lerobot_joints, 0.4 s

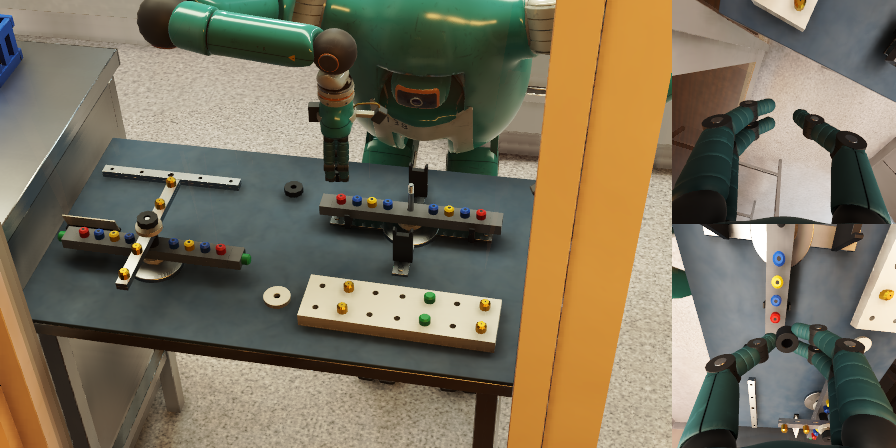R joints 133 66 -79 122 110 -88 78, 405 -106 136, 0 -1 -100, 99 13 0, 14, tips 0 -15 145, 12 16 146, -12 16 147. L joints 134 81 -93 93 -72 89 -121, 555 296 151, 4 0 -100, -94 -34 -3, 19, tips 0 19 145, 12 -17 147, -12 -17 146. Torso joints 341. Base. Camera 1830 212 1303, -73 -17 -66, -19 98 -4
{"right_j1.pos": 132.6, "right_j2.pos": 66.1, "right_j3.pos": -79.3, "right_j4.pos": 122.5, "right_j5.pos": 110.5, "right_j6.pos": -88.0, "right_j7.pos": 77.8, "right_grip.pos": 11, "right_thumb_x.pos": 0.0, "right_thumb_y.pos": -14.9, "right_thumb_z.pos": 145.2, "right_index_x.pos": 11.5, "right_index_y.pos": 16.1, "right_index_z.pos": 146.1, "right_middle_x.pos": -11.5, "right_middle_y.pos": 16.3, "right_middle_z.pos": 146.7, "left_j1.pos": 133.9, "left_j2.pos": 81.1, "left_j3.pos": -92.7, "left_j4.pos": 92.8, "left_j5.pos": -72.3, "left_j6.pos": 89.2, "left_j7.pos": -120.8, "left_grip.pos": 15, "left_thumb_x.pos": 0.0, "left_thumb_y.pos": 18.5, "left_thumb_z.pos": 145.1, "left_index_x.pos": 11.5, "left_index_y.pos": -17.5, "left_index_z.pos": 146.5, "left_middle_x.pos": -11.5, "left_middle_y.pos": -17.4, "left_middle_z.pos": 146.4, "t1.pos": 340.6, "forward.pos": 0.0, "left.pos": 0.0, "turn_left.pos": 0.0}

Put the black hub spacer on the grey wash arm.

{"right_j1.pos": 136.4, "right_j2.pos": 49.0, "right_j3.pos": -80.8, "right_j4.pos": 114.4, "right_j5.pos": 110.5, "right_j6.pos": -85.3, "right_j7.pos": 93.2, "right_grip.pos": 0, "right_thumb_x.pos": 0.0, "right_thumb_y.pos": -2.8, "right_thumb_z.pos": 140.2, "right_index_x.pos": 11.5, "right_index_y.pos": 6.3, "right_index_z.pos": 143.3, "right_middle_x.pos": -11.5, "right_middle_y.pos": 6.1, "right_middle_z.pos": 143.2, "left_j1.pos": 133.7, "left_j2.pos": 81.1, "left_j3.pos": -92.7, "left_j4.pos": 92.9, "left_j5.pos": -72.3, "left_j6.pos": 89.0, "left_j7.pos": -120.8, "left_grip.pos": 15, "left_thumb_x.pos": 0.0, "left_thumb_y.pos": 18.4, "left_thumb_z.pos": 145.0, "left_index_x.pos": 11.5, "left_index_y.pos": -17.3, "left_index_z.pos": 146.6, "left_middle_x.pos": -11.5, "left_middle_y.pos": -17.2, "left_middle_z.pos": 146.4, "t1.pos": 341.5, "forward.pos": 0.0, "left.pos": 0.0, "turn_left.pos": 0.0}
